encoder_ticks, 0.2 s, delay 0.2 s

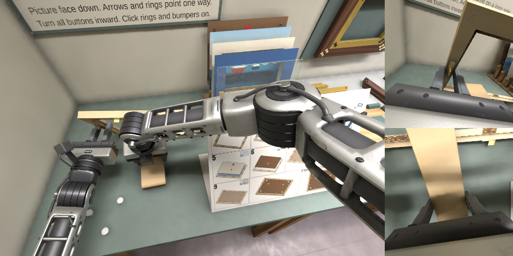R joints 76 -17 -110 67 -109 67 76, 389 162 36, 19 5 -98, 29 -96 0, 71. L joints -25 4 9 116 -7 -2 14, 438 304 129, 99 11 0, 11 -99 0, 22. Torso joints 483. Base. Head 5 50. Camera 117 7 532, 64 6 -77, 9 -100 0
2909,1857,792,2815,808,2811,2908,71,1768,2099,2148,3367,1970,2025,2212,22,483,0,0,2048,2105,2616

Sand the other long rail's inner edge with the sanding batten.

2918,1948,799,2907,783,2866,3262,61,1768,2097,2149,3363,1971,2030,2214,0,485,0,0,2048,2105,2616
